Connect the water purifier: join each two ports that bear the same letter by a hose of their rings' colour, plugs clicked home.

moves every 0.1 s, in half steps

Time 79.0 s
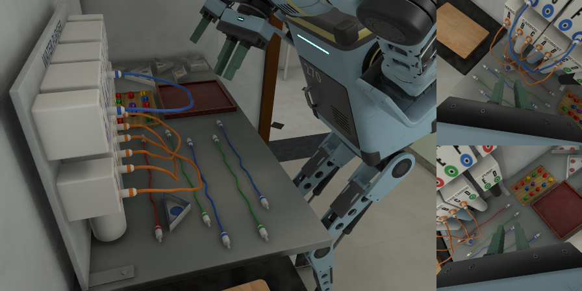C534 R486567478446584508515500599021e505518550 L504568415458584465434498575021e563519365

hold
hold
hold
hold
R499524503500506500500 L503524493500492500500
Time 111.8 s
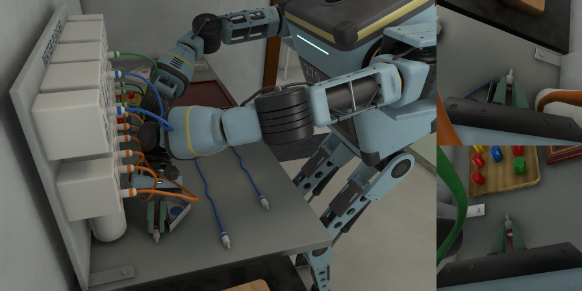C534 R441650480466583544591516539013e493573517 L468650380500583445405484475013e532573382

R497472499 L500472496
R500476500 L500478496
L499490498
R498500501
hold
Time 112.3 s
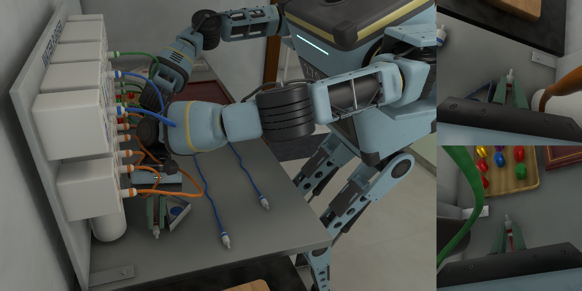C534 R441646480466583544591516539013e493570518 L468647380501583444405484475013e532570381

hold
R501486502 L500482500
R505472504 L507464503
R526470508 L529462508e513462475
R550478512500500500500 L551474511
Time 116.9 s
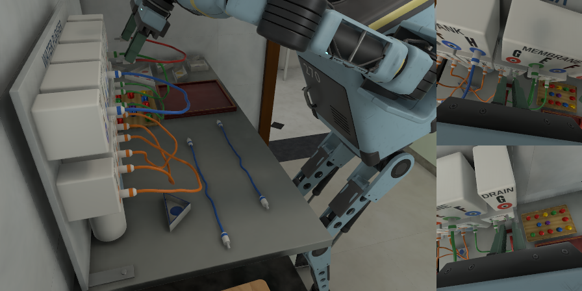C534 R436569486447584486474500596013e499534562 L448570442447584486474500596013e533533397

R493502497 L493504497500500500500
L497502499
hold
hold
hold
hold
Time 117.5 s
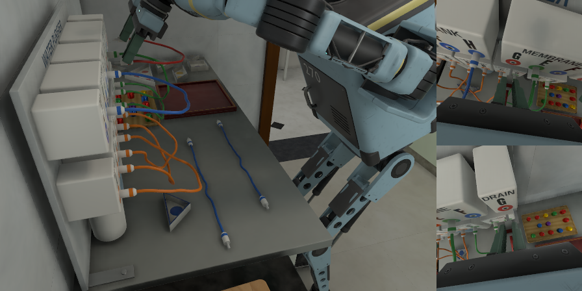C534 R435570486447584486474500596013e499534561 L447570441447584486474500596013e533533398

R492500498499498498500 L492498498
R486500497 L483496496
R482502494 L481498495
R481500495 L481500495
R480500494 L481500495
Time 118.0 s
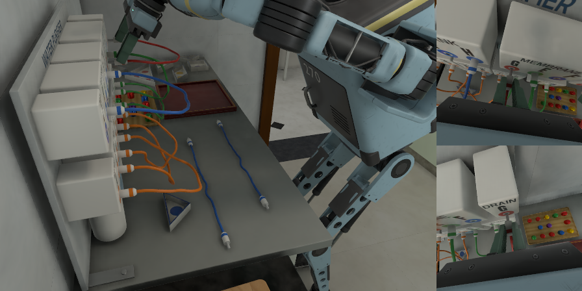C534 R431570485448584485473500596013e498535559 L443570440448584486474500596013e532534400

R481500493 L481500495
R479504497 L479502492
R470508497 L474506488
R466510498 L471508487499498503500
R463514497500502504500 L466512483
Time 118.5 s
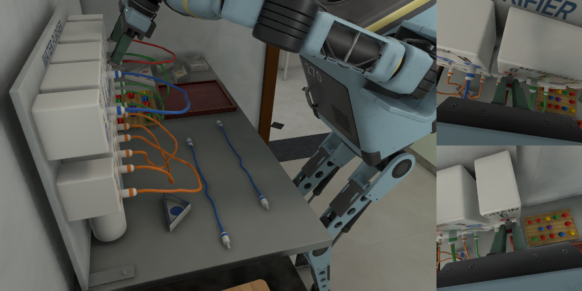C534 R429569484449585485472500596013e497536556 L441570440448585486474500597013e530536404

R454516498 L460514480
R448520497 L456518478499500506500
R450520498 L459518479
R454520498499502506500
R468516501 L470514486
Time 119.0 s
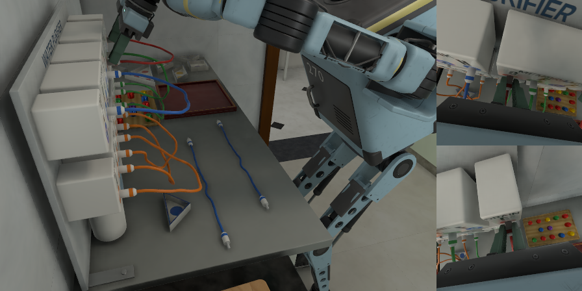C534 R427569484449585485472500596013e496537553 L439570439448585487475500597013e530537406

R484510501500502504500 L485508491499496503500
R497506502 L495504496
R507502503501500502500 L504500500
R508500502500500500500 L506500501
hold
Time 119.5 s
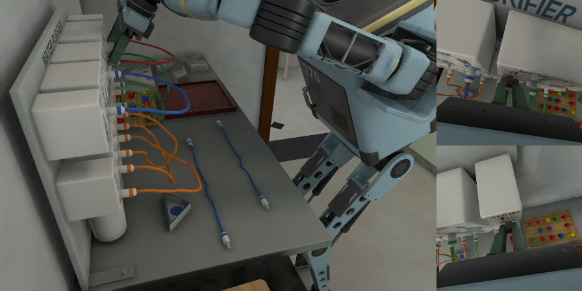C534 R427570484448584485473500596013e497536557 L439570439447584486473500596013e531535402

hold
R503498501500500500500 L503496501500500500500 B500500500
hold
hold
hold
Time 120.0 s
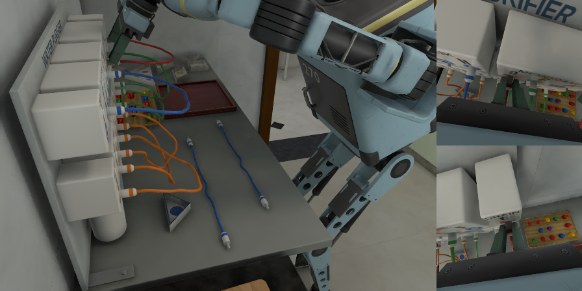C534 R427570484448584485473500596013e497536556 L439570439447584486473500596013e531535403

R503498501500500500510 L503498501500500500510
R503498501500500500508 L503498501500500500508
L503500501
hold
R500500500 L500500500
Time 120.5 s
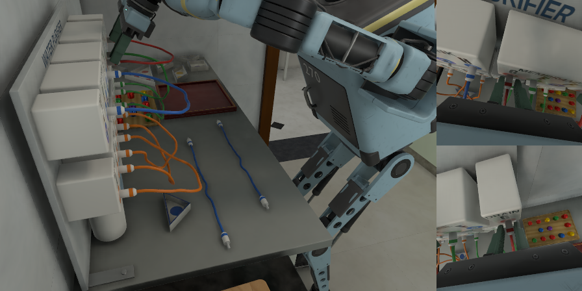C534 R428569484448584485473500596021e497536556 L440570440447584486473500596021e531535402

R515484505 L514484503
R534464509500502500500 L532464506
R558464518500508500500 L561462504500492500500
R580478526500516500500 L588478497500482500500
R589494530500522500500 L601496492500476500500
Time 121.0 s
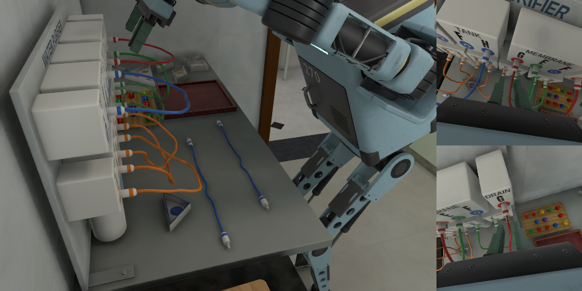C534 R439563487447584488479500598021e500532563 L452563440448584483468500595021e535529396

R593506532499526498500 L605510487500474500500
R594514534499526498500e523482533 L606516486499474498500
R593514532502526499500 L608516487499474498500
R593518532502528499500 L606520486502472499500
R590524531499530498500 L604526482502468499500
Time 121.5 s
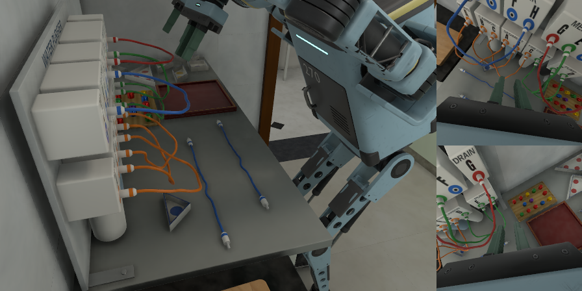C534 R467566497445583503505500600021e505527571 L483567437454583470443499582021e543524385

R581540528499532498500 L594540477501466497500e517488482
R567554524501536497500 L582554473499464498500
R548568520501538497500 L565568464499462498500
R532578513499538498500e483510473 L548578461501462497500
R522584510500536500500e479514466 L536584459502462499500
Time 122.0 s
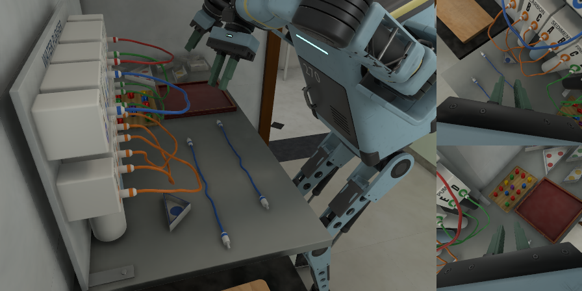C534 R481583503449584520538501592021e504528569 L502584428468584456419500559021e545525380

R519586507500536500500e474522462 L532586461502464499500e496514493
R519586505500536500500 L532588464500464500500e494510499
R521586503499536498500 L533586466500464500500e488526496
R523588502499536498500 L534588467502464499500e483542492
R522586501500536500500 L534586467502464499500e483546492
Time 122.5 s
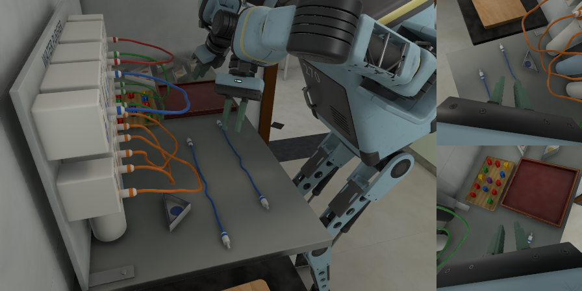C534 R487607504460584536567500574021e497536558 L511607419485584448404500528021e542532378

R525586499500536500500 L533586470500464500500e483548492
R529586498500536500500 L535586473500464500500e485550491
R532584499500536500500 L540584477500464500500
R536580497497536499500 L541580479500462500500
R539572495497534499500 L544572484502466499500
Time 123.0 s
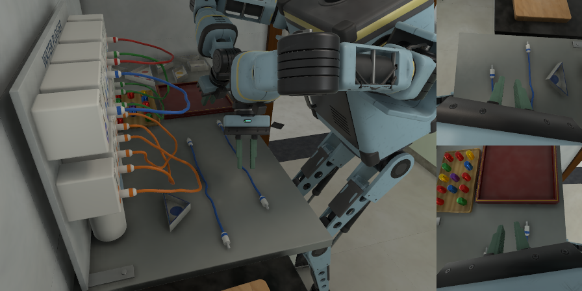C534 R496629504474584548588500547021e491551546 L522630412503584445400500494021e538546376

R543562497500530500500 L545562489502470499500
R541548498500524500500 L542548493500474500500
R534536498500520500500 L535536495500480500500
R525526499500514500500 L525526499500486500500
R516518499500510500500 L517518501500490500500e503522489
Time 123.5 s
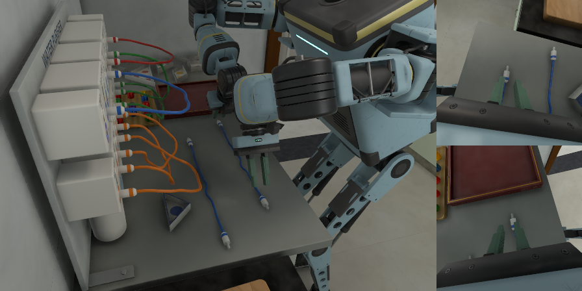C534 R505640503483584552595500530021e490561540 L532641411514584447403500474021e537556374

R509510499 L512510500
R506504499499502498500 L506504499500498500500
L502502499
R500500500
hold
L500500500
R500502500 L500502500
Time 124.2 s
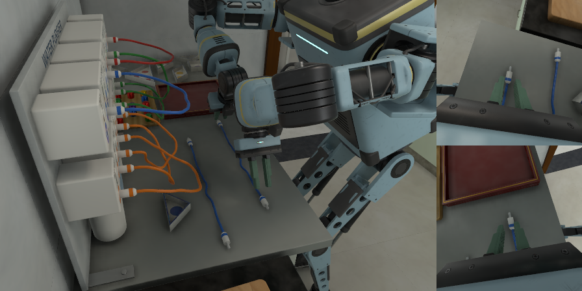C534 R506641503485584552596500528021e490562540 L533642411515584447404500473021e538558373

R499518510 L504516488
R499538522501500502500 L508534474
R500542519 L507538477
R501532509 L504532491
R499520503 L501520497501502502500
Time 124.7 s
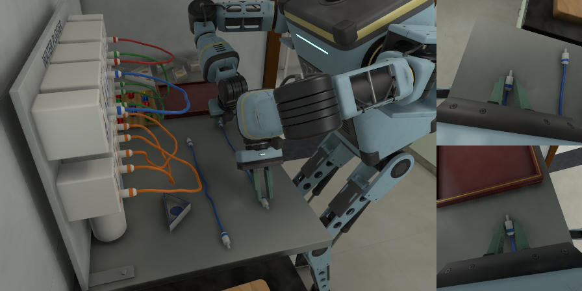C534 R506649507484584553596500528021e490567541 L534649407515584447404500473021e539562371

R498512501 L500512500
L500506500
hold
hold
R500502500500500500479 L500500500500500500479
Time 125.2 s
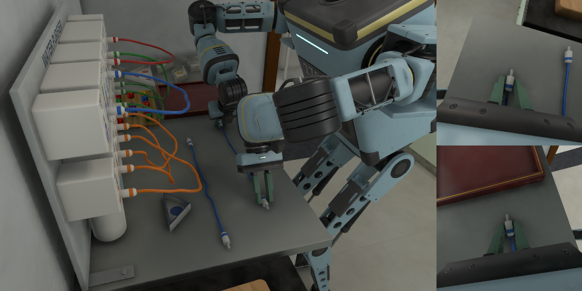C534 R505650507484584553596500528021e490568541 L534651407514584448404500473021e539563371

hold
hold
hold
hold
hold
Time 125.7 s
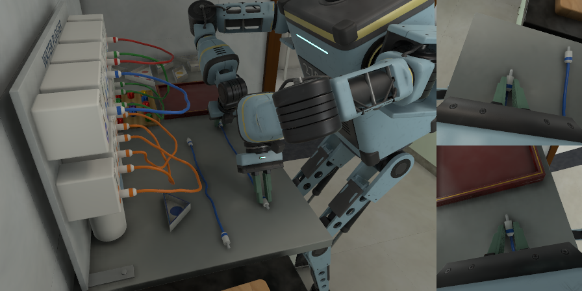C534 R506650507485584553596500528014e490568541 L534651407514584448404500473013e539563371

hold
hold
R498494501 L500492500
R498478501498500501500 L500476500
R500470500 L500470500
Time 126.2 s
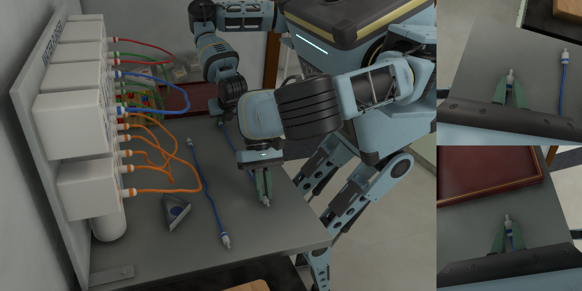C534 R505647507484584552596501528013e490566542 L534648407514584448404500473013e539562370

R500480500 L500482500
Re500490496
hold
hold
R492480498500494500500 L492476498500506500500
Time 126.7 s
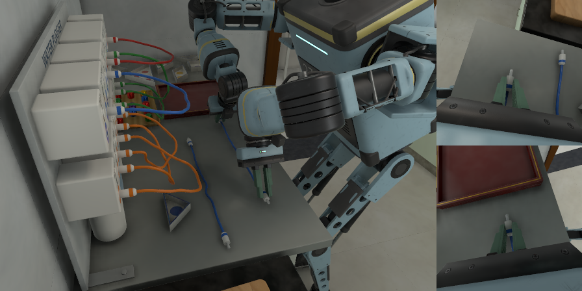C534 R505645507484584552596501528013e489564542 L534646407514584448403500474013e539561370

R481458495500484500500 L482454494500516500500
R467440492500474500500 L466440491500526500500e512446493
R455432488502468499500 L453432489499532498500e512444497
R453422485502464499500 L451422490499536498500e517442494
R458416486500462500500 L456416494498538501500
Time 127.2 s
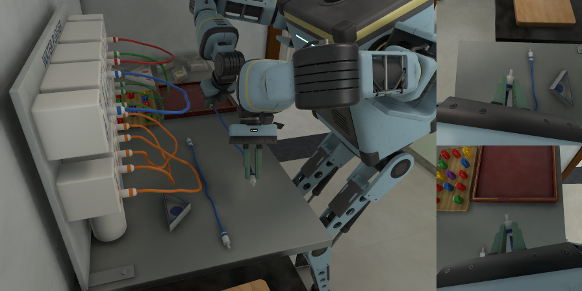C534 R495627503471584546584500554013e491552545 L523627404499584446400500502013e543548368

R467410485501462502500 L462412500498538501500
R473412486501464502500 L469414503499538498500
R474406481500462500500 L467408504500538500500
R477408479500462500500 L469408507500538500500e537446491
R480408479500464500500 L471408511500536500500e536448497
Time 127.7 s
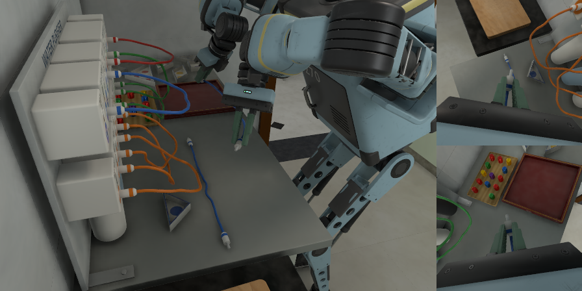C534 R488602498456584532560501580013e495537552 L514603405480584450407500537013e552533365

R480406479502464499500 L471408513497536499500
R483406476502462499500e525454522 L472408515498538501500
R484410474501462502500e525458522 L472410515500538500500
R480414472501462502500e522468520 L467416516500538500500
R471422469500462500500e516480514 L458424516500538500500
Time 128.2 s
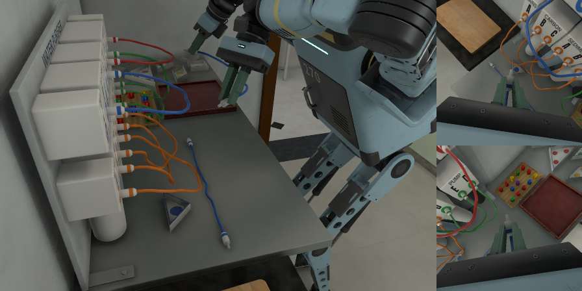C534 R483578491448584516529500596013e502526559 L505579409464584460426500567013e560523364

R459436464500462500500e508490509 L444436516500538500500
R447450460500462500500e501498502 L432450512499538498500
R434464454500462500500e495506496 L418464508498538501500
R422478450500462500500 L405478507498538501500
R414488448501462502500 L397488505500538500500
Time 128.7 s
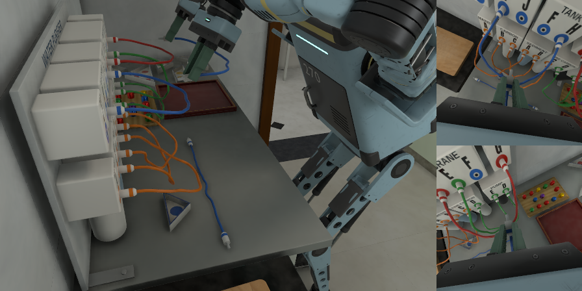C534 R466567479446584497494500600013e502526558 L484568412453584474453501588013e559524365

R409492448501464502500 L393492503500538500500
R412500453500470500500 L398500499501532502500e467520518
R419508461498478501500 L410508495499522503500
R435514472499488503500 L428512490498512501500
R449516482 L446516489
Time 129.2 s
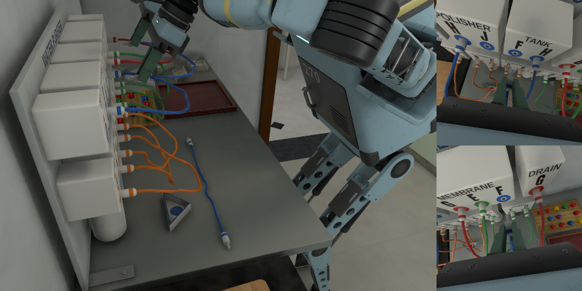C534 R445568469447584486474499596013e497532550 L460569410448584485473501596013e550529370

R463514490 L463512490
R477510493 L477510493
R488504496 L486504497
R494502499 L493502500
hold
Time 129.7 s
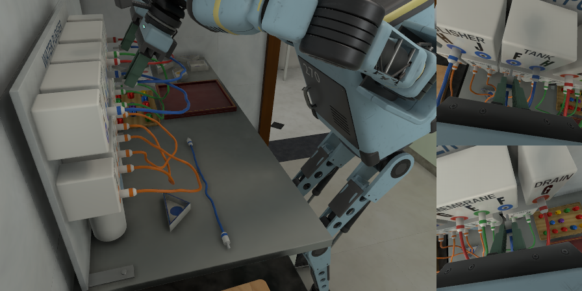C534 R440570467447584486474499597013e496534546 L455571409448584485473501596013e546532372

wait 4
R500498500
hold
hold
R502500499
hold
R500500500
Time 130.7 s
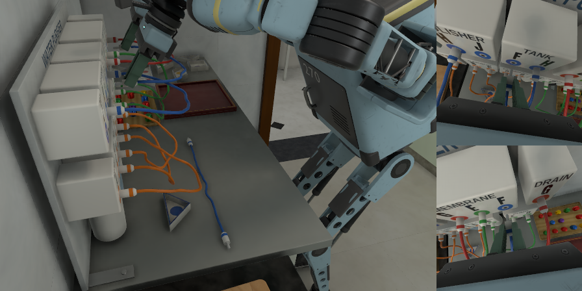C534 R440570467447584486474499597013e496534546 L455571409448584485473501596013e546532372

R492500498500498500500 L492500498
R483500496 L483500496501502502500
R480500494500498500500 L479502497
R480500494 L480500494
R481500495 L482498494
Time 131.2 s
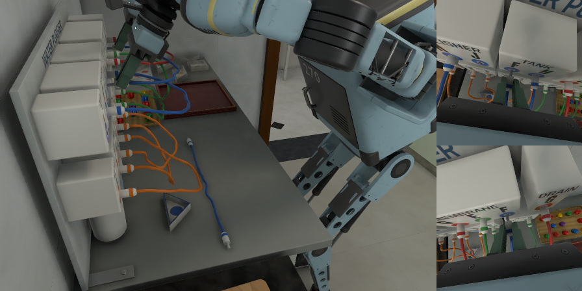C534 R435570466447584486472499596013e495535544 L451571408447584486474500596013e545533374

R481502495498500501500 L482500494
R479504497 L479504492
R472508496 L475506490
R469510496499500503500 L471510487499500503500
R465512496 L466512483
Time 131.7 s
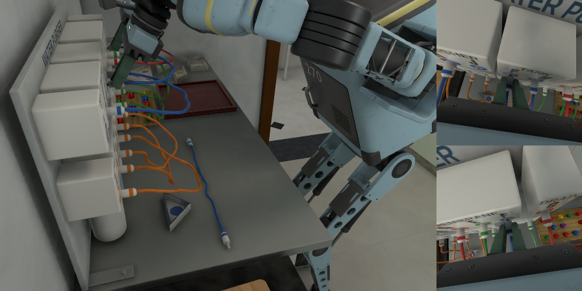C534 R434570466448584485472500596013e495536542 L448571407447584486474500597013e543534376

R455516495 L461516482498498504500
R450518496 L459518479
R454520498499502506500 L459520479
R456520497
R468516498 L472516485
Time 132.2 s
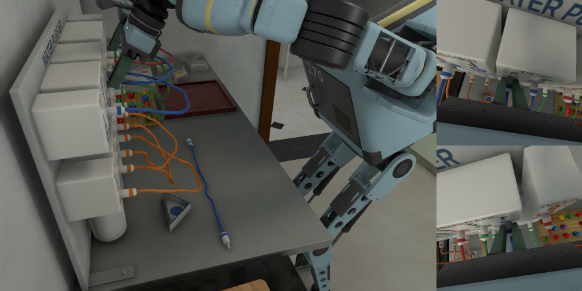C534 R432570465447584485472500596013e495537540 L448571407448584486474500597013e541535378

R483510499499500503500 L485510491
R497506499 L497506495499498503500
R506502501501500502500e505488511 L504502500
R507500500 L506500501
hold
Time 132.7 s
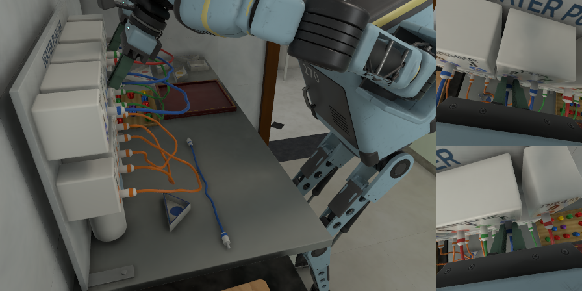C534 R432570465447583485472500596013e495535543 L448571407447583485474500596013e543534375

hold
R503498501500500500500 L503498501500500500500 B500500500
hold
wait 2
R503498501500500500510 L503498501500500500510
R503498501500500500508 L503498501500500500508
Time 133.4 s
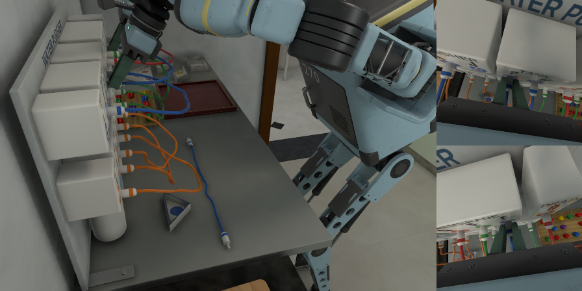C534 R432570465447583485472500596015e495535542 L448571407447583485474500596014e543534375

hold
hold
R506494501 L506494501
R522474505501500497500 L522474505
R547460511501504497500 L546462507500496500500
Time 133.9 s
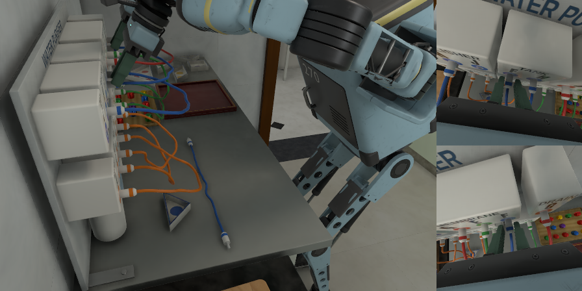C534 R435567466447584485472500596021e496534543 L450568408447584485474500596021e544532374

R574466520499512498500 L578468504500486500500
R590486527500520500500 L598486498501480497500
R594502531500526500500 L606502496501476497500
R596512530499528498500 L606512493500474500500
R597514532501526497500e517476520 L608514492500472500500e547482469
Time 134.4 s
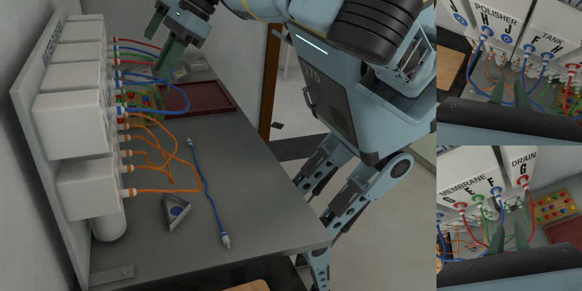C534 R458564473446584494491500600021e499527552 L475565408450583476457500590021e556527365

R597516532502528499500 L608516492502472499500e544482475
R596524530500530500500 L608524492502470499500e537490477
R587536526499532498500 L598538487501468497500e528496480
R569558521501536497500 L581558478501464497500
R549576514501538497500 L560576472500462500500
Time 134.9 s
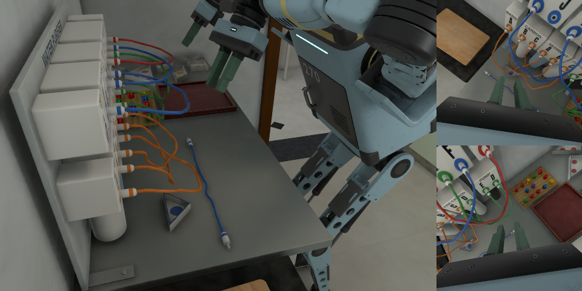C534 R482572481446584510519500598021e502522552 L502573405459584463433500574021e565525359

R527590509501536497500 L538590467500464500500
R514598503500536500500 L526598465501464497500
R507604500500536500500 L518602465501464497500e480536494
R506602499500534500500 L515600467500464500500
R508602497499534498500e481548451 L514600470501466502500
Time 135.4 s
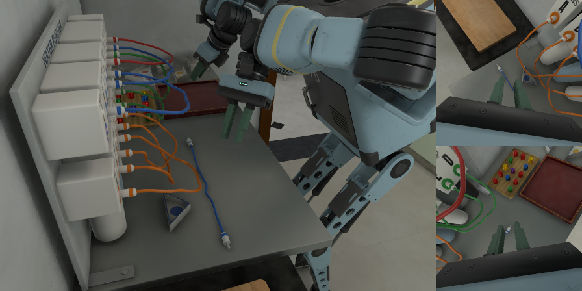C534 R486598482453584528551500586021e496533540 L510599396474584452412500547021e560534356

R510604496499536498500 L517602471500466500500
R511602495500536500500 L518602472500464500500
R510600494500534500500 L515600474500464500500
R509596492498536501500 L512596474503464501500e478550502
R503586486498536501500 L506586475503464501500
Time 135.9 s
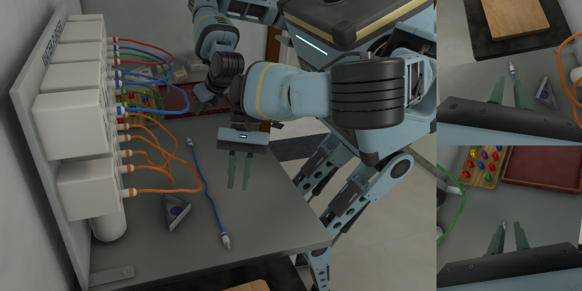C534 R489626481465584542577500564021e492549527 L514627388492584446401500515021e554549356

R496574482500536500500 L498572473500464500500
R485558479500534500500 L489556474500466500500
R476538477497532499500 L478536476501468502500
R476522477497528499500 L476522480501472502500
R480514479500522500500 L479514485500478500500
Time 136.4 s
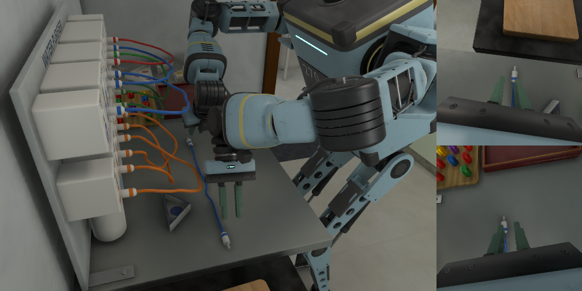C534 R485640475480584550593500537021e492562518 L511640381508584446401499483021e550558358

R483510484500516500500 L481510488500484500500
R488506489500512500500 L488508491500488500500
R493504493498508501500 L492504495500492500500
R497502495 L494500499
R496502498500502500500 L497500499
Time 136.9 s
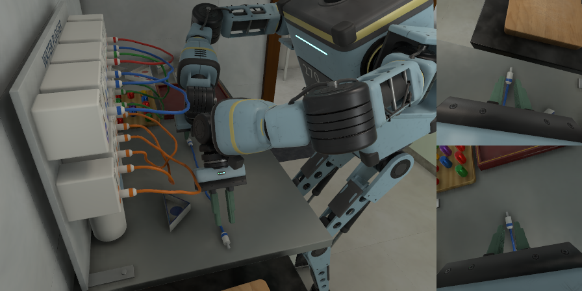C534 R482642472485584552596500527021e493565514 L508642379514584447404500473021e548560359

hold
hold
hold
R495518515 L502520485
R490536525 L504538472
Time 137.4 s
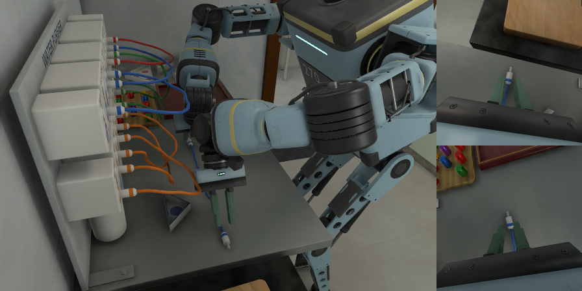C534 R481643473485584552596500527021e493566515 L508644378514584447404499474021e549561359

R491540520 L503540479
R496528509 L500528493
R501518502 L502518499
R500510500 L502512499
hold
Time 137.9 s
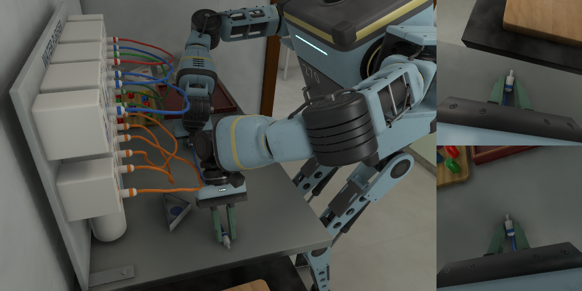C534 R480650476485584552596500527021e493570516 L509651375514584447404500474021e549565358

R500502500
R500500500500500500479 L498500501502500499479
hold
hold
hold
R500498500 L500498500
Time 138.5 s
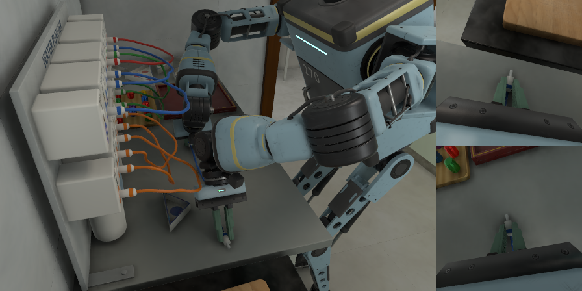C534 R480650476485584552596500527013e493570516 L508651375515584448404500474013e549565358

R500484500 L500482500
R500470500 L500468500
R500474500 L500476500
hold
hold
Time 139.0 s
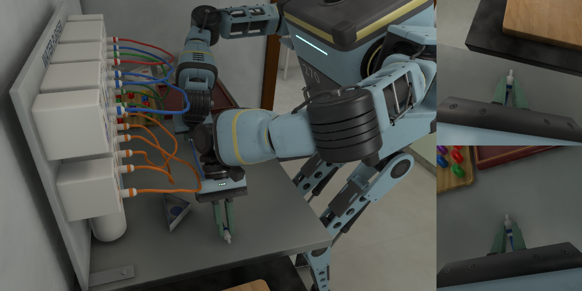C534 R480646476485584552596500527013e493567517 L508647375514584448404500474013e550563357

hold
hold
R514490496501492502500e502482496 L515484498498508501500
R530478491501484502500 L530472495498516501500
R543472485500474500500 L540468492500526500500
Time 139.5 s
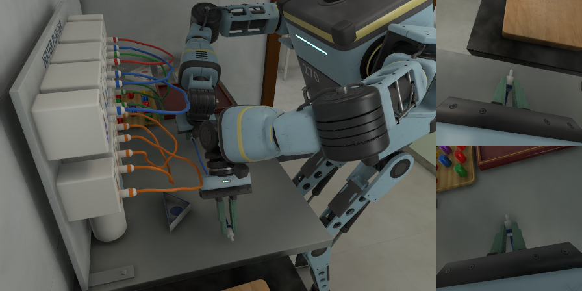C534 R483643475481584551595501532013e493564516 L511643375511584446402499479013e553560355

R548470479502466499500 L542470493500534500500
R541456479501462502500 L534458502498538501500e545464470
R530442484500462500500 L522442512498538501500e537458480
R516422492500462500500 L507424526500538500500e525454491
R507410496500464500500e502464511 L495412538500536500500e518452498
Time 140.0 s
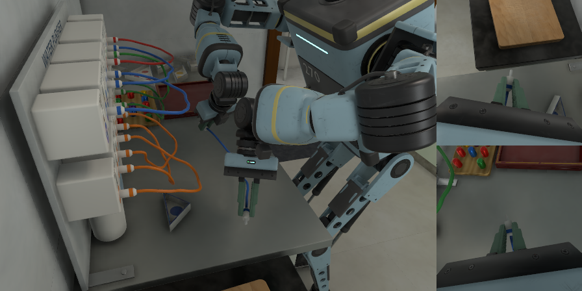C534 R493630471465584542578501563013e494552516 L518630377491584446401499514013e563551349

R499402498500466500500e506434532 L488404545500534500500e510450508
R497402502500466500500 L485404547500534500500e509448511
R496396498498466501500 L482398551500532500500
R499404498500468500500 L483402553500532500500
R498404497500468500500 L483404553500532500500
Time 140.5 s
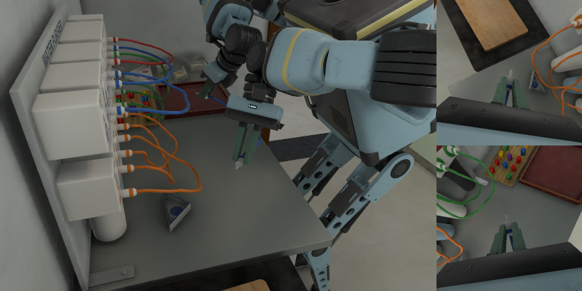C534 R492603470453584528554502584013e496535525 L514603390474584452410498544013e566537352

R501402494500468500500 L486404553501532502500e510448520
R504402495500468500500 L487404555501532502500
R504406495500470500500 L488406557500532500500
R504414495500472500500 L490416553500530500500
R504426495498476501500 L491428546500524500500
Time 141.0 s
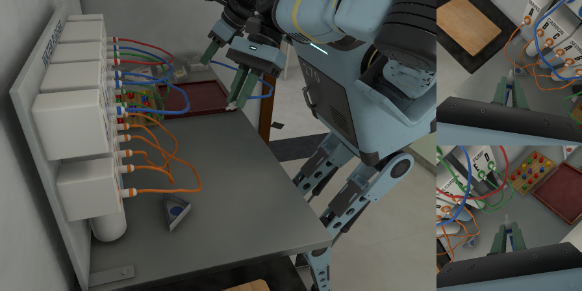C534 R493577469447584513527502596013e501523535 L510577405461584462428497569013e568524357

R506446494498482501500 L492446533500518500500
R505462497500486500500e511482514 L496462524501512502500
R501480497 L497480511501506502500
L499494503
hold
